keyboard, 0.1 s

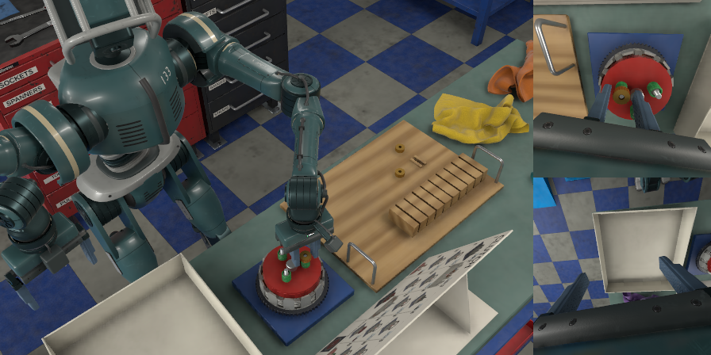R -404 845 539, 0 100 0, 68 0 73, 110. L 21 1040 701, 0 100 0, -90 0 -44, 34. Base. Camera 2032, -4 74 67, 100 6 0

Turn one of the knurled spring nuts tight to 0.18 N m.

L> x13
